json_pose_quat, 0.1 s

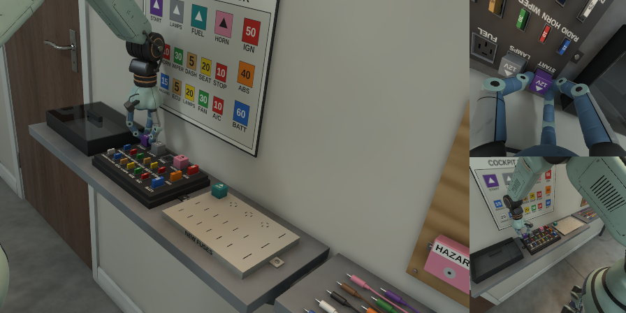R 548 14 55, 0 -1 -100, 27 96 -1, 15, tips 0 -32 145, 5 5 144, -5 5 144. Base. Camera -297 -698 552, 80 40 -44, 49 -86 11
{"arm": {"position": [0.548, 0.014, 0.055], "rotation": [0.001, 0.134, 0.991, -0.003], "gripper": 0.015, "thumb": [0.000, -0.032, 0.145], "index": [0.005, 0.005, 0.144], "middle": [-0.005, 0.005, 0.144]}, "base": [0.000, 0.000, 0.000]}

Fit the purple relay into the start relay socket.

{"arm": {"position": [0.548, 0.015, 0.041], "rotation": [-0.001, 0.134, 0.991, -0.001], "gripper": 0.032, "thumb": [0.000, 0.005, 0.126], "index": [-0.029, -0.017, 0.107], "middle": [0.029, -0.017, 0.106]}}
